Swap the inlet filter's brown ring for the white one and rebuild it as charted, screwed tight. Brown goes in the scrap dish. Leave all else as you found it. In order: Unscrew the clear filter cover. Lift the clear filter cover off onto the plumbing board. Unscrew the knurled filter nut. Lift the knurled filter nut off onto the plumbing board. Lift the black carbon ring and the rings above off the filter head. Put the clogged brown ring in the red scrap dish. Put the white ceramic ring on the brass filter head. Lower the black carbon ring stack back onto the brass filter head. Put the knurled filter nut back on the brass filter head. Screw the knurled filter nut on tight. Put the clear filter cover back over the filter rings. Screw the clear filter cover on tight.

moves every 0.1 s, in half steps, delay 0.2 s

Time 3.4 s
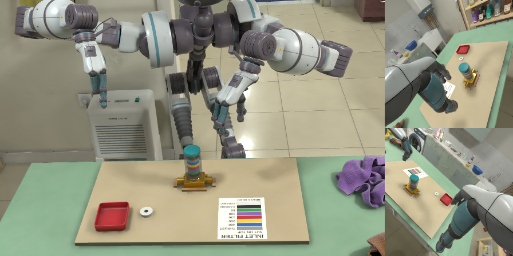C533 R409703624500600501520501402083t521486652i522626654m508554593e329678732 L509720593500600500569500572068t521486653i533397655m509397655e607713679

L439522489500538500500
L439520489500538500500e441506473
L439518489500538500500
L442518490500538500500
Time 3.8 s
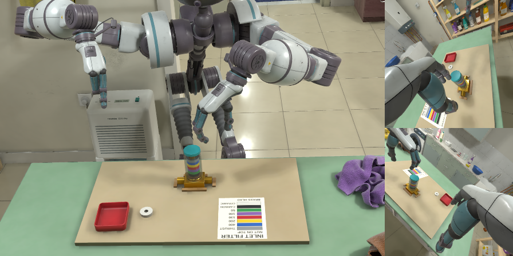C533 R409703624500600501520501402083t521486652i522626654m508554593e329678732 L496724590500600500587500550070t521487653i533397655m509397654e595716672

L447518492500540500500
L455516493500538500500
L463512493500538500500
L471510494500538500500
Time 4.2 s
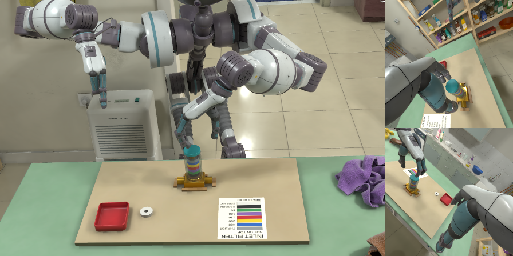C533 R409703624500600501520501402083t521486652i522626654m508554593e329678733 L484728588500600500597500523070t521487653i533397655m509397654e582718667

L473506495500538500500
L481504498500530500500
hold
hold
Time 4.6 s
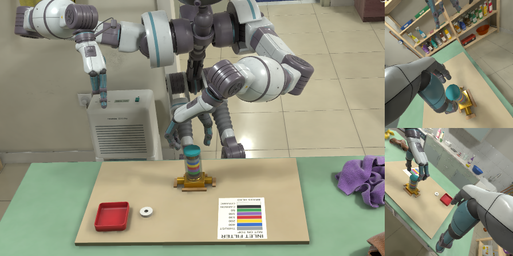C533 R409703624500600501520501402083t521486652i522626654m508554593e329678733 L478730587500600500600500496070t521487653i533397655m509397654e569718663

hold
L500502500
L498516496t500496500i500504500m500504500
L498530496t500495500i500505500m500505500e504512500
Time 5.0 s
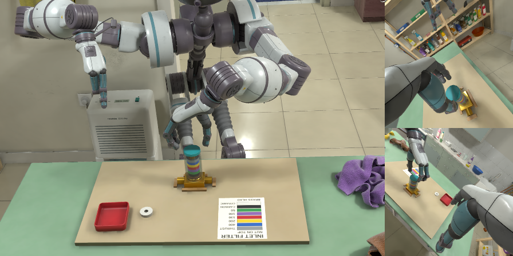C533 R409703624500600501520501402083t521486652i522626654m508554593e329678733 L478730587500600500600500493070t521487653i533397655m509397654e567717662

L498544496t500495500i500505500m500505500e507520501
L499548498t500496500i500505500m500505500e511526504
L500548500t500496500i500505500m500505500
L500538500t500496500i500505500m500505500
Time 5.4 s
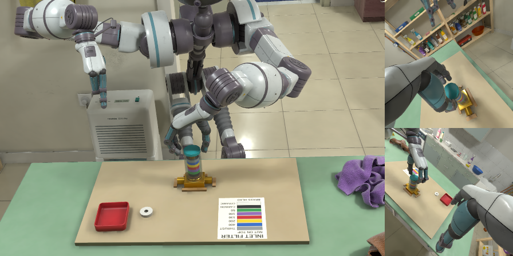C533 R409703624500600501520501402083t521486652i522626654m508554593e329678732 L477736587500600500600500493060t522483653i533402655m509402654e567720662

L500522500t500501500i500505500m500505500
L500508500500498500500i500505500m500505500
L500500500500496500500i500505500m500505500
L500500500500496500500i500505500m500505500
